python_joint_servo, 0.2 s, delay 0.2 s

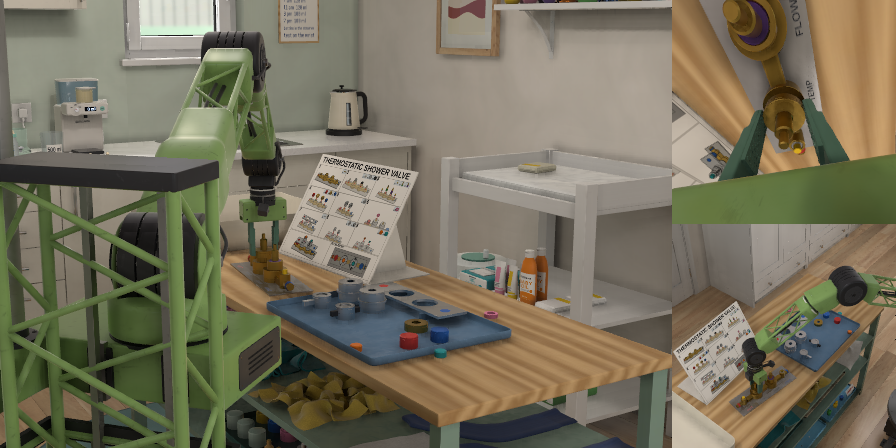R joints -16 64 65 0 51 157, 1049 284 54, 0 0 -100, -63 78 0, 47. Torso joints 726. Base. Camera -1179 -705 628, 92 33 -20, 34 -94 0
arm.servo_j([-0.281, 1.118, 1.127, -0.004, 0.898, 2.742])
arm.gripper.move(0.047)
torso.move(0.726)
base.move(0.000, 0.000, 0.000)

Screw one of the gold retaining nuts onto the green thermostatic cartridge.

arm.servo_j([-0.282, 1.117, 1.127, -0.004, 0.898, 2.965])
arm.gripper.move(0.037)
